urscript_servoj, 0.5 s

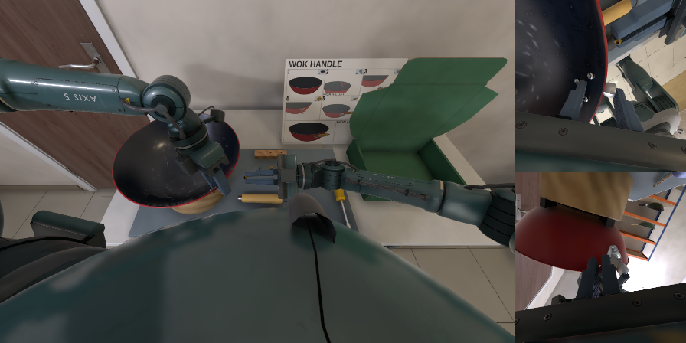R joints 61 31 -99 95 -4 34 29, 355 89 958, -20 98 -7, -85 -20 -49, 7. L joints 97 59 -106 132 -79 67 40, 298 148 990, -16 -30 -94, -45 -83 34, 41. Torso joints 449. Base. Head 12 55. Camera 100 15 1366, 56 12 -82, 21 -98 0
servoj([1.0563, 0.5389, -1.7254, 1.6507, -0.0622, 0.5922, 0.5050]) # right
rq_move(239) # right
servoj([1.6882, 1.0379, -1.8497, 2.3051, -1.3792, 1.1644, 0.6942]) # left
rq_move(161) # left
set_torso([0.449])
set_base([0.000, 0.000, 0.0000])
set_head([0.2097, 0.9612])

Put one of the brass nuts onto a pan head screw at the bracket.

servoj([0.7348, 0.5994, -1.5455, 1.8456, 0.2117, 0.2598, 0.6045]) # right
rq_move(255) # right
servoj([1.6868, 1.0385, -1.8506, 2.3047, -1.3799, 1.1628, 0.6932]) # left
rq_move(162) # left
